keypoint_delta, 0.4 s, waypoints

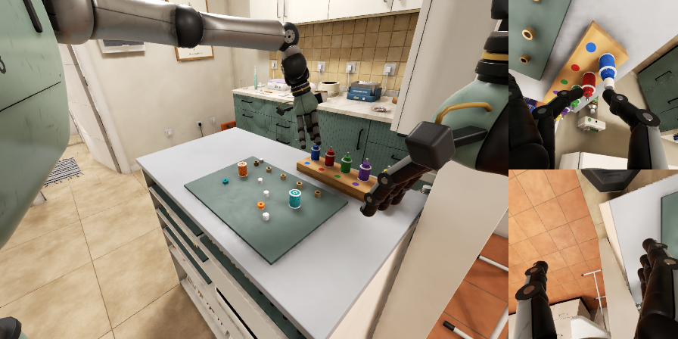R 183 177 161, 0 100 0, -44 0 90, 126, tips 0 -75 145, 23 74 147, 0 74 147, -23 74 147. L 191 287 723, 32 94 -13, 32 3 95, 26, tips 0 22 145, 23 -101 130, 0 -21 147, -23 -100 131. Base. Camera 422, -3 49 87, 100 5 0

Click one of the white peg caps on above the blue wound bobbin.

R500500500 L500504499500500496503501505t500500500i500499499m500500500r500498498 B500500500
